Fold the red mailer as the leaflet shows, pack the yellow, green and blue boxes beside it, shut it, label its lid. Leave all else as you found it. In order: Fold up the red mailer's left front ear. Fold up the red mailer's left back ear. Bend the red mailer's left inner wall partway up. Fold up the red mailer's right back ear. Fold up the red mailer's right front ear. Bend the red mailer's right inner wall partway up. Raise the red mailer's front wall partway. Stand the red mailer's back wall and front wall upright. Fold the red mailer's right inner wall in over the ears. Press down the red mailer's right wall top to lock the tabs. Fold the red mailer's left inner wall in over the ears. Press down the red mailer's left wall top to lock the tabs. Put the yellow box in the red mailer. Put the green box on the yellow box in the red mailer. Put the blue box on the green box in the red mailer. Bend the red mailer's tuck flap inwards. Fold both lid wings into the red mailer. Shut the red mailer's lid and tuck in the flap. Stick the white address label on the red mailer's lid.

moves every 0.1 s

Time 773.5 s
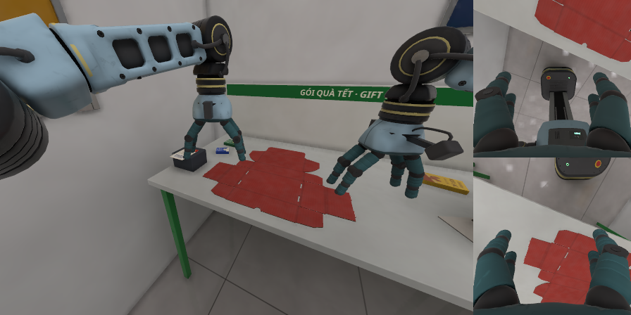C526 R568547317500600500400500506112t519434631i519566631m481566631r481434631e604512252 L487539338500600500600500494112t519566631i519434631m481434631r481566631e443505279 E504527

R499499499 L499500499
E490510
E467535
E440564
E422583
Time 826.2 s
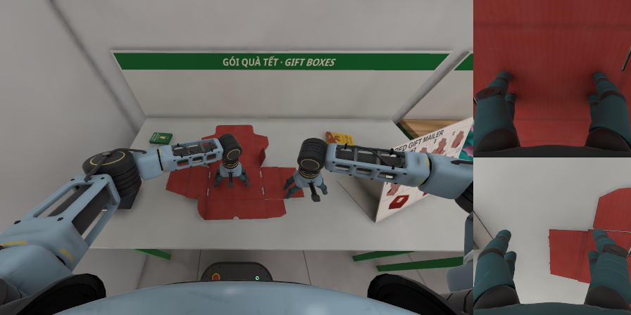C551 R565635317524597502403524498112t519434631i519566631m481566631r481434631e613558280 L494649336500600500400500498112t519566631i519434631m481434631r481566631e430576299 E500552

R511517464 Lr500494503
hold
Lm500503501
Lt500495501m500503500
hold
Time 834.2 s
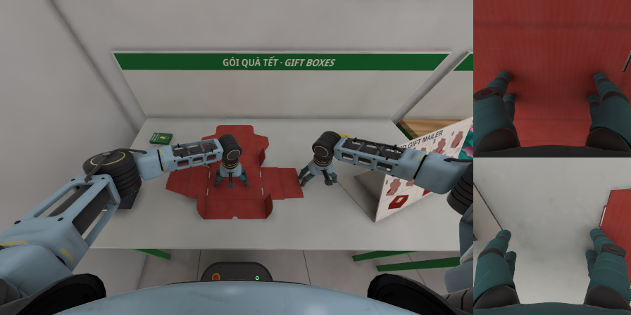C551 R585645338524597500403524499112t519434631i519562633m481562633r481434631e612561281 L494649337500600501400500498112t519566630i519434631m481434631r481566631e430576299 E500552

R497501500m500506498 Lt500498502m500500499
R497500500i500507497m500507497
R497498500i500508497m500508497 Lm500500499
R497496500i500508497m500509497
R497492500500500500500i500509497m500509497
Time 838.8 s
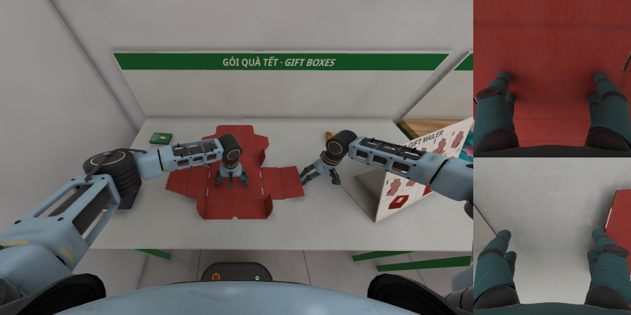C551 R586644337505600500400505499112t519434631i519564632m481564632r481434631e616560275 L494649336500600500400500498112t519566631i519434631m481434631r481566631e430576299 E500552

R484475500500500509500m500502499
R477469500500500509500i500503499m500503499 Lm500502501
R470463500500500508500i500504499m500504499
R465460500500500507500
R460459501500500505500i500504499m500504499
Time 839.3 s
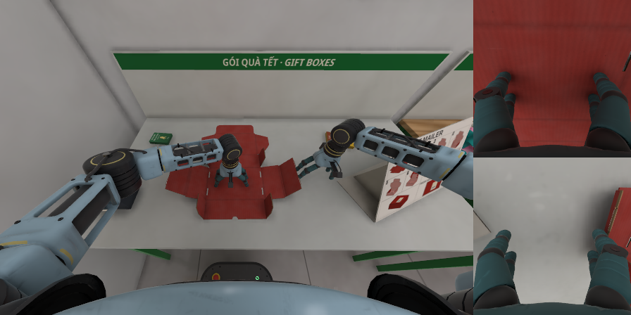C551 R576631337493600500400493499112t519434631i519565631m481565632r481434631e617557274 L494649336500600500400500498112t519566631i519434631m481434631r481566631e430576299 E500552

R456462500499500504500e492489514
R451466500m500503499
R449472500i500502499 Lt500496502r500494502
R452479500500500500500m500501499
R460486499500500499500i500501499
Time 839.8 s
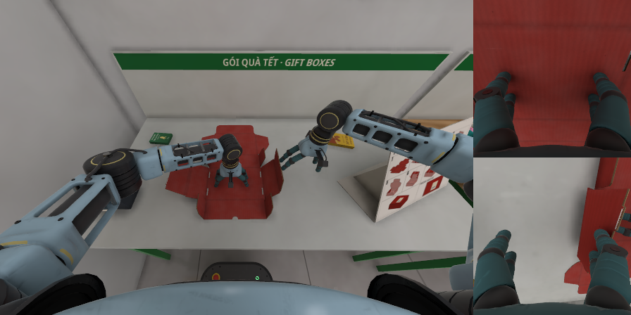C551 R557618337490600500400490499112t519434631i519567631m481567631r481434631e613553281 L494649336500600500400500498112t519566631i519434631m481434631r481566631e430576299 E500552

Li500501501
R494497500
R523501501i500500499
R547501501500500499500 Lm500503502r500495502
R549493501500500495500i500499500m500500499
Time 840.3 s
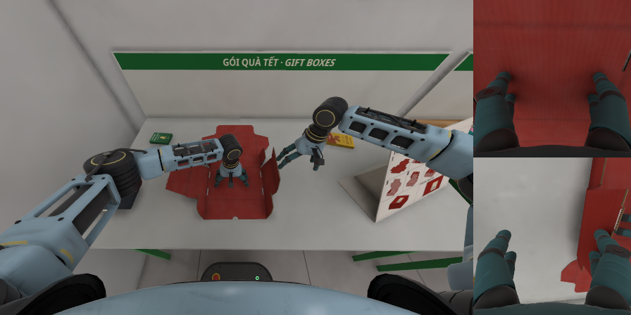C551 R558616337491600500400491499112t519434631i519567630m481567631r481434631e613553280 L494649336500600500400500498112t519566631i519433631m481433631r481566631e430576299 E500552

R536485500500500491500i500499501
R518485500500500491500m500500499 Lm500503501
Rm500500501 Li500501500
Rm500499501
R500499500
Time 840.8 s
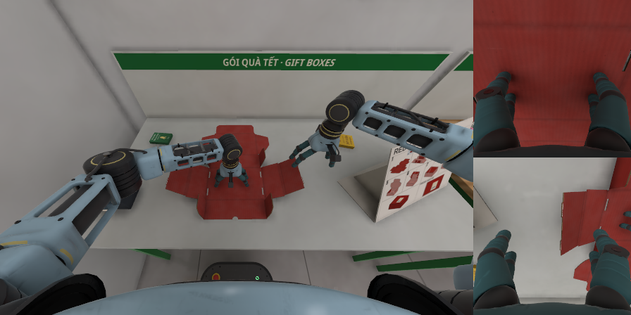C551 R568612337500600500400500499112t519434631i519566631m481567631r481434631e615551278 L494649336500600500400500498112t519566631i519434631m481434631r481566631e430576299 E500552

Lt500496501
hold
R493502496t500512500i500488500m500487500r500512500 Lm500503500
R483507488e499498502
R471512479t500511500i500489500m500488500r500511500
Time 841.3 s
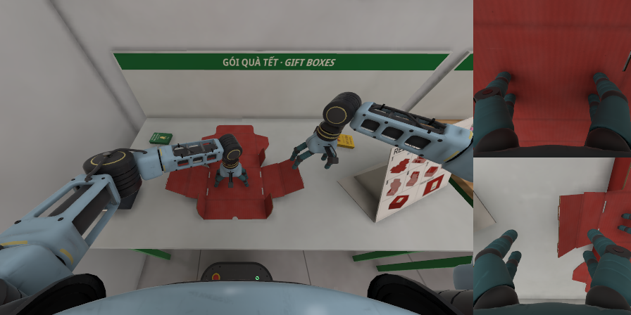C551 R565613335500600500400500499096t519445631i519556631m481556631r481444632e615551278 L494649336500600500400500498112t519566631i519434631m481434631r481566631e430576299 E500552

R460515471t500510499i500489499m500489499r500510499
R454517466t500511500i500489500m500488500r500511500
R450518463t500511500i500489500m500488500r500511500 Lt500496502i500502501m500503502
R450519463t500512500i500488500m500488500r500511500
R450519463t500511500i500489500m500488500r500511500
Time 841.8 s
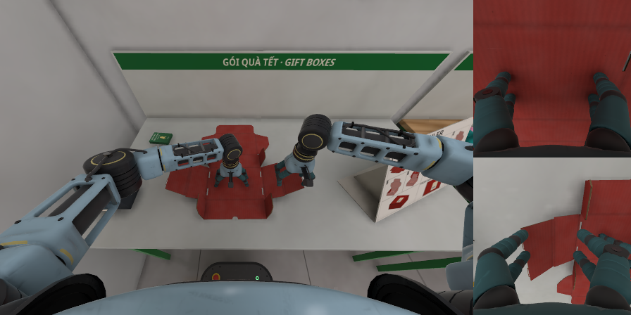C551 R546620321501600500400501499064t519461631i519541631m481540631r481459631e611554282 L494649336500600500400500498112t519566631i519434631m481434631r481566631e430576299 E500552

R452519465t500511500i500488500m500489500r500511500
R457520469t500505500i500495500m500495500r500505500
R466522476500499501500t500504500i500495500m500496500r500505500
R476525485t500503499i500496499m500496499r500504499e484511512
R485526492t500508498i500488498m500488498r500512498
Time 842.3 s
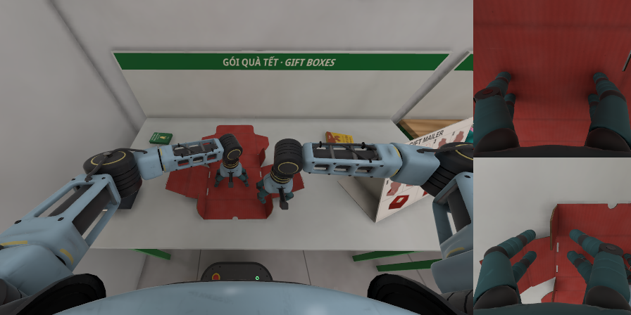C551 R531628310501600500400501498047t519469631i519532631m481531631r481467631e603559290 L495649336500600500400500498112t519566631i519434631m481434631r481566631e430576299 E500552

R491526497t500503499i500496499m500496499r500504499 Lm500504501
R495521499t500498501i500501501m500502501r500500501
Rt500496501i500504501m500505501r500497501
R499505500 Lm500504502
Rr500499500
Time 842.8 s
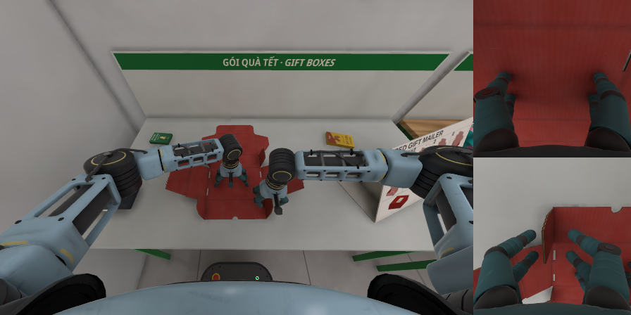C551 R529636310500600500400500498044t519470631i519530631m481530631r481470631e600562291 L494649336500600500400500498112t519566631i519434631m481434631r481566631e430576299 E500552

Rr500499500
hold
Rt500509500i500492500
Rt500518500i500489500
Rt500518500i500483496
Rt500517499i500483495
Ri500483495
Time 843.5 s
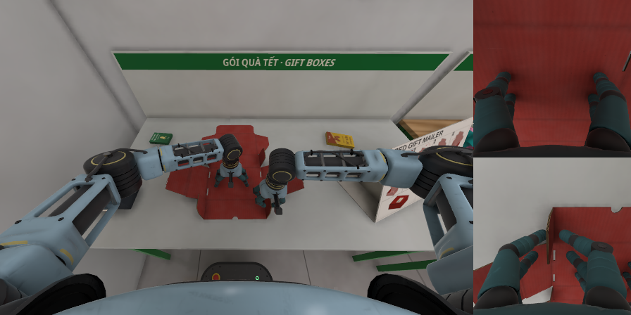C551 R529636310500600500400500498015t519486631i519518630m481530631r481470631e600562291 L494649336500600500400500498112t519566631i519434631m481434631r481566631e430576299 E500552

Ri500486496 Li500502502
Ri500487496
Rt500504498i500486494
Rt500507497i500486493
Rt500511495
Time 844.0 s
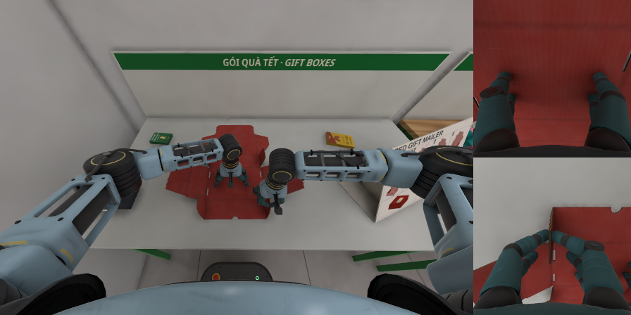C551 R529636310500600500400500498000t519491631i519505627m481530631r481470631e601562291 L495649336500600500400500498112t519566631i519434632m481434631r481566631e430576299 E500552

Rt500514493 Li500503500
Rt500517492
Rt500519490 Lt500496501
Lm500504501
hold
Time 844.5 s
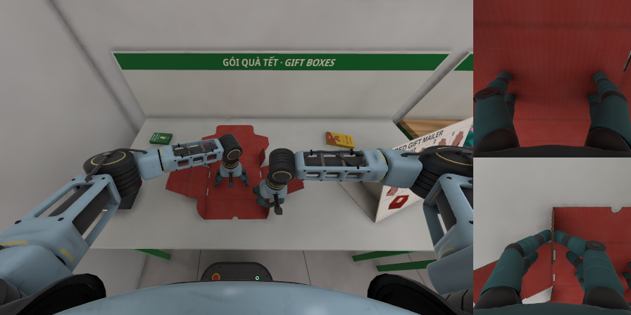C551 R529636310500600500400500498000t519494630i519507628m481530631r481470631e600562291 L494649336500600500400500498112t519566631i519434631m481434631r481566631e430576299 E500552

hold
R499499504
R499497508
R499494514
R500492520
R500492527
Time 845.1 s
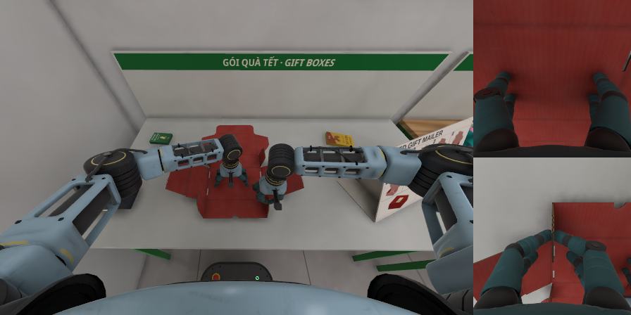C551 R529634313500600500400500498000t519495630i519508628m481530631r481470631e600562292 L494649337500600501400500498112t519566631i519434631m481434631r481566631e430576300 E500552

R500493532 Lm500504502
R499497536
R499502537
R499507537
R500512535
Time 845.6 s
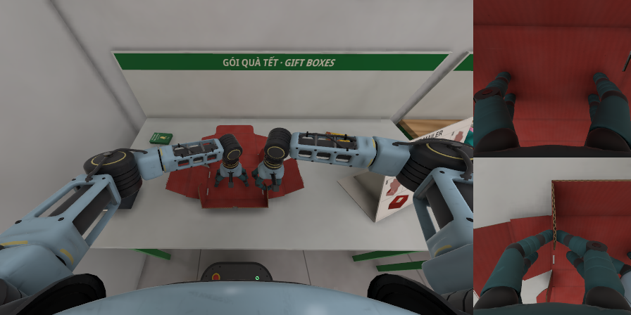C551 R529633325500600499400500498000t519497629i519510628m481530631r481470631e595561295 L494649337500600501400500498112t519566631i519434631m481434631r481566631e430576300 E500552

R500516531e487504507 Lt499496502
R500518526e488504506
R500516519 Li500503502
R500513513
R500509508
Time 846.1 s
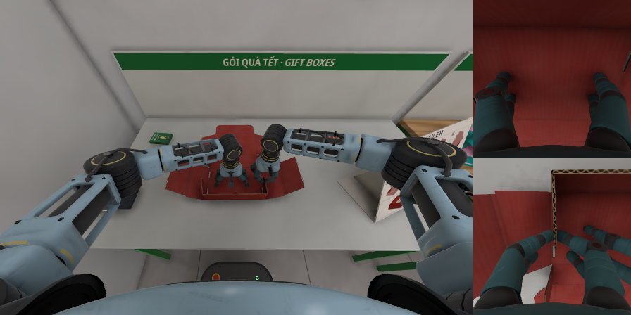C551 R528639336500600499400500498000t519497628i519511629m481530631r481470631e591563297 L495649336500600500400500498112t518566631i519434631m481434631r481566631e430576299 E500552

Lt500495502
hold
Li500503501
hold
hold
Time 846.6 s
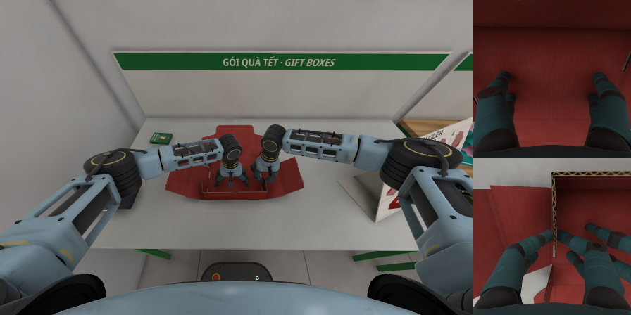C551 R528640337500600500400500498000t519497628i519511629m481530631r481470631e590564298 L494649336500600500400500498112t518566631i519434631m481434631r481566631e430576299 E500552

Rt500498501i500491496
R500499501t500499500i500499500
R500486501t500498500i500502500m500502500r500498500
R500471504501501500500t500498499i500505500m500505500r500495500
R501463518506500500500t500484501i500514501m500511500r500489500
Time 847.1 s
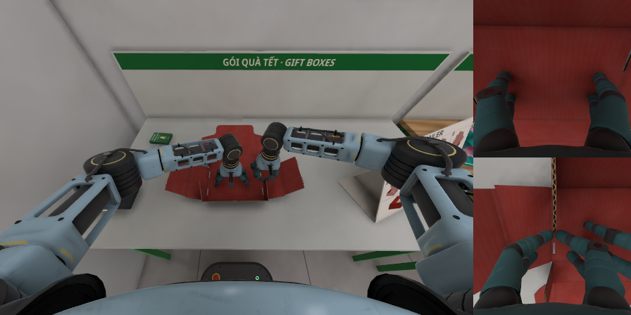C551 R528636337500600500400500498002t519495629i519512629m481532631r481468631e591562297 L495649336500600500400500498112t518566631i519434631m481434631r481566631e430576299 E500552

R501466535511500500500t500476502i500517501m500510500
R502476550517500500500i500514502m500504500r500496500 Lt501496501
R502486559521500500500m500498500r500503500e492492505
R503492563523500500500t500495500i500504501m500493500r500507500e491494505
R503496562523500500500m500492500r500508500
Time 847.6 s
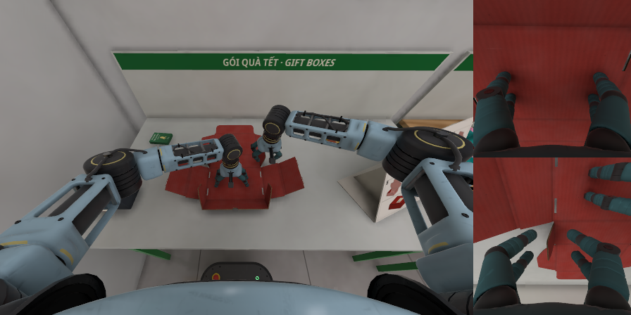C551 R529626354500598519400500498041t519471631i519529631m481538631r481462631e589558299 L495649336500600500400500498112t519566631i519434631m481434631r481566631e430576299 E500552

R501506552519500500500
R499517538514500500500i500501500 Lt500496502i500504501
R497525522
R496527510505500500500
R497520503
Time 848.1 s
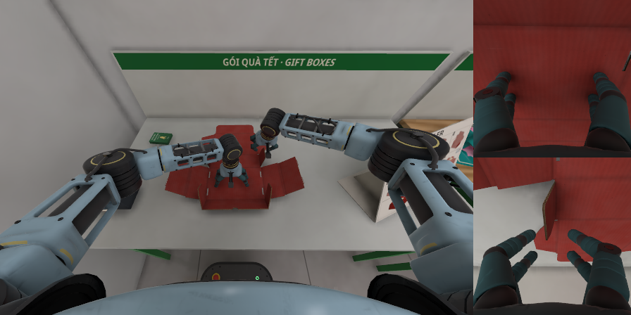C551 R529632372500592540400500499044t519470631i519530631m481531631r481469631e583561301 L495649336500600500400500498112t519566631i519434631m481434631r481566631e430576299 E500552

hold
hold
Lt499496501
hold
hold
R500501500t500516501i500489501 Lm500505501r500495501
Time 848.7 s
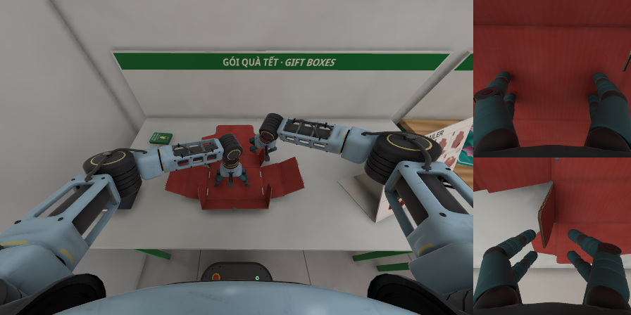C551 R528634372500591541400500499044t519470631i519530631m481531631r481469631e583563301 L495649336500600500400500498112t518566631i519434631m481434631r481566631e430576299 E500552

Rt500518501i500482496
Rt500519500i500482496 Lt500496502
Rt500514498i500482494 Lr500495502
Ri500485495
Ri500487496 Lm500504502
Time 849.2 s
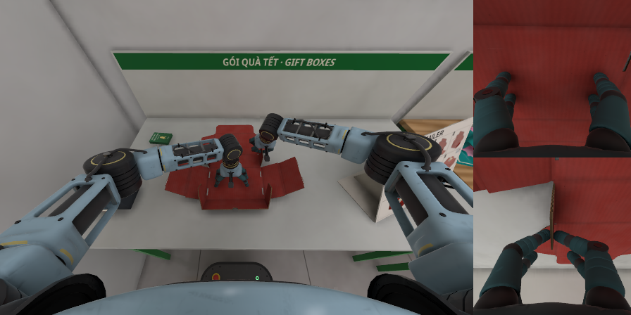C551 R528635372500591541400500499002t519492631i519510627m481531631r481469631e583563300 L495649336500600500400500498112t518567631i519434631m481434631r481566630e430576299 E500552

Rt499504499i500487495 Lt500495502
Rt499506498i500486494
Rt499509496i500487493 Li500503502r500495503
Rt499513494
Rt500515492
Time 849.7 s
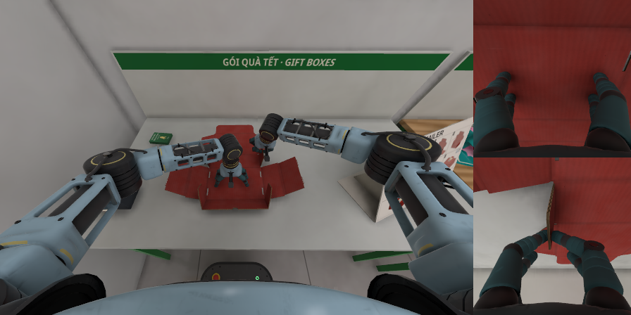C551 R528635372500591541400500499000t518492631i519505627m481531631r481469631e583563301 L495649336500600500400500498112t518566631i519434631m481434631r481566631e430576299 E500552

Rt500518491
Li500503501
hold
hold
R499498497499499500500 Lr500494501
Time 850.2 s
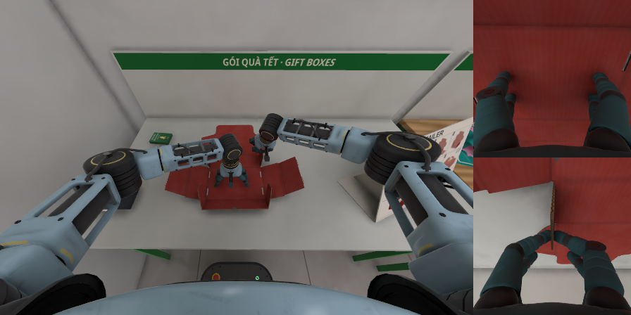C551 R528635372500591541400500499000t518494630i519508628m481531631r481469631e583563301 L495649336500600500400500498112t518566631i519434631m481434631r481566632e430576299 E500552

R500496493498499500500
R500493487497500500500
R500491482496500500500 Lm500504502
R500491476495500500500
R500492472495500500500 Lm500504502
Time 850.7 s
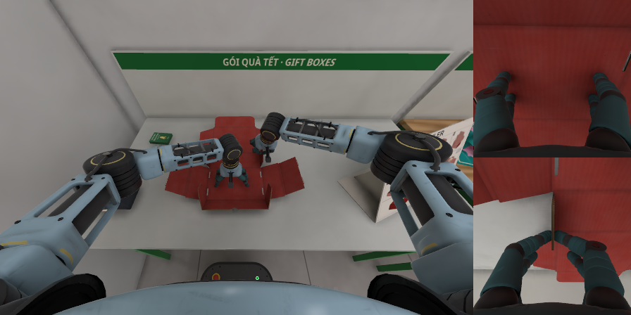C551 R529632367500593538400500498000t518495630i519508628m481531631r481469631e586561299 L495649336500600500400500498112t519566631i519434631m481434631r481566631e430576299 E500552

R500496469494500500500 Lr500495502
R500500467494500500500
R500505467493500500500e510499495
R500509467493500500500e508500496
R500513470493500500500e505502497
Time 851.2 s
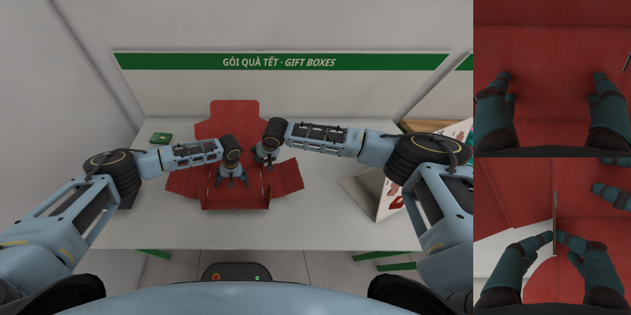C551 R529632355500595531400500498000t518496629i519510628m481531631r481469631e591560297 L495649336500600500400500498112t518566631i519434631m481434631r481566631e430576299 E500552

R500516474494500500500
R500517480495500500500
R500516485496500500500 Lt501495501
R500512491 Lr500495503
Lm500504501
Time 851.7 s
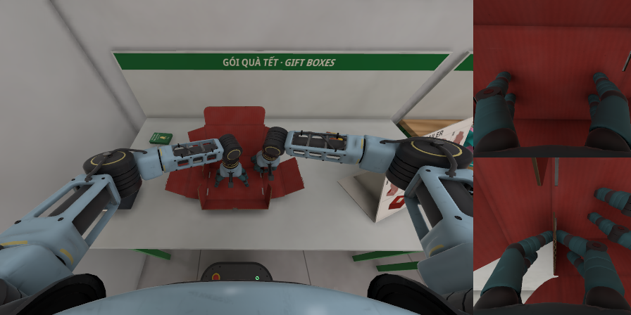C551 R529638347500597525400500498000t518497629i519510629m481531631r481469631e592562296 L495649336500600500400500498112t519566631i519434631m481434631r481566631e430576299 E500552

Li500504501
Lt500496502r500495502
hold
hold
R499503500 L499492498t500486500i500513500m500513500r500486500
